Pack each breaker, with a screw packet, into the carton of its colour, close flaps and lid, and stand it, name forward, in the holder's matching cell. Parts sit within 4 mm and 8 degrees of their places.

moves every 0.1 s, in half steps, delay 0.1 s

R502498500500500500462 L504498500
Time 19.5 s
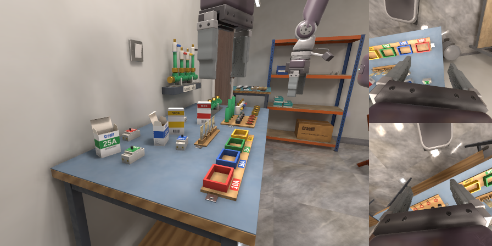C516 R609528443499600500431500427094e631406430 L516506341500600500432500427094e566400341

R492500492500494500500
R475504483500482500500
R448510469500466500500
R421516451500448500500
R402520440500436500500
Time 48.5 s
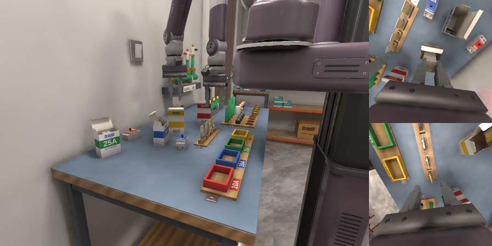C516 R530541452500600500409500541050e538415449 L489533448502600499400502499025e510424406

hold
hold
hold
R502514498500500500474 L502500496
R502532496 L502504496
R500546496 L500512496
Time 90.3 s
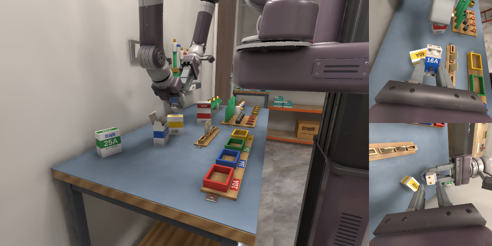C516 R497521449472571435471429435030e535417469 L491536434529571565592500460031e485428389

hold
R502498498500500500520
hold
hold
hold
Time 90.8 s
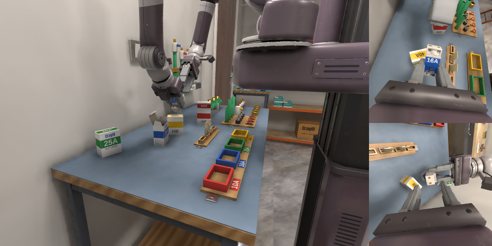C516 R498521449472571435471429435050e535417469 L491537435529571564591500460031e485428389

R502500496
R499510488
R497520478
R492528470500500502500
R490534465
R492528470
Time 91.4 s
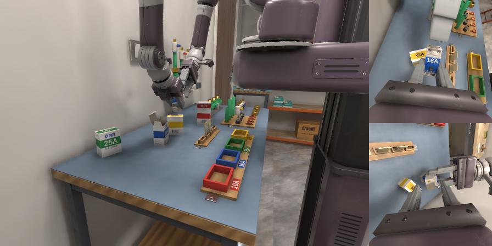C516 R496528443472571435472429435050e530421468 L491537435529571564591500459031e485428389

R495516480
R499506490
hold
R502498500
hold
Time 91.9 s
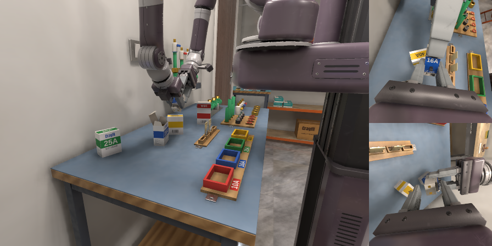C516 R495530440471571435472429435050e528423467 L491537434529571564591500459031e485428389

R500500498500500500470
hold
R502498498
hold
hold
R502498500500500500494
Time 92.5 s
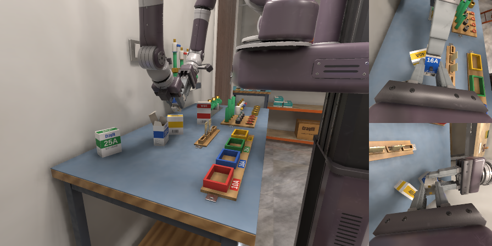C516 R495530440471570435471429436024e528423467 L491537435529571565591500459031e485428389

hold
hold
L502498498500500500519
hold
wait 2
R504494500 L500492492
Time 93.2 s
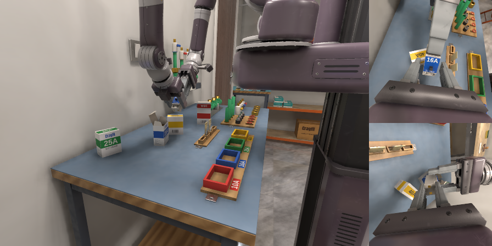C516 R495530441471571435471429436024e528423467 L491536435529571564591500459050e485428389

R504490506 L495482482
R509482513 L490470473
R513474521 L486462465
R511474519 L490468465500506506500
L496484472501516516500
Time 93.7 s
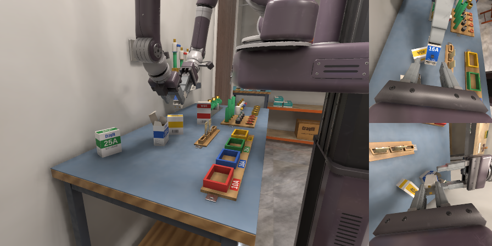C516 R496526444471571435471429436024e532420468 L488530428528571565591501459050e485421382

L500498474502532530500
L502504468503552546500
L501504458503568558500
L503504452502576560500
R500494494504500500500 L503504452501580558500
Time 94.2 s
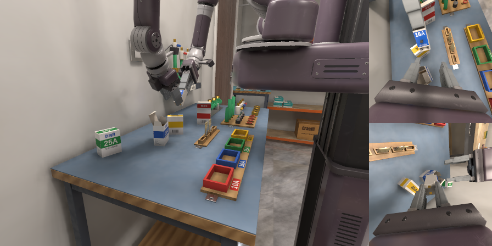C516 R497525445471571435471429436024e532420468 L488530419525580555558533426050e489416378

R491488485512498499500 L503504452499582556500
R478482469526492494500 L501504450497584554500
R467476454541488490500 L501504448495588550500
R458476442551484487500 L501504448495590546500
R454484439555482485500 L503504450493592543500
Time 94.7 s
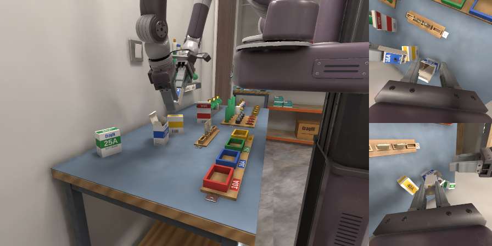C516 R491521438480586453472449419024e531409450 L488531406517592537469540414050e495411375

R452496439555482483500 L501504450490594539500
R454508443551484483500e477500447 L501504452488594535500e510488499
R459512454543488487500e463526424 L501502452488594531500
R472510470533492490500e469522446 L503502452486596527500
R487504485520496495500 L503502454483594523500
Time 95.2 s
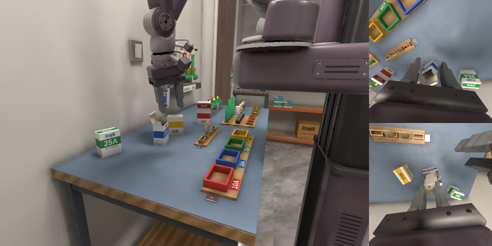C516 R479522424498600491481491402024e524410431 L487532394509598519408515464050e498409374

R500502496 L503502456483590517500
L504502464485576513500
L503502476488554509500
R502498502 L503502486492532504500
hold
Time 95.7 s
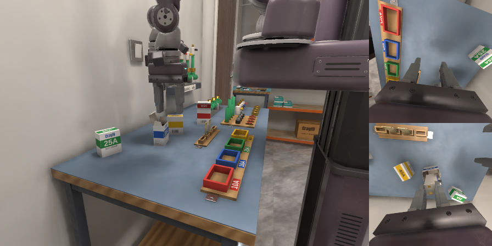C516 R477523422500600500483500401024e521412427 L487533383501600502408500539050e496406377

hold
L506500498
hold
hold
hold
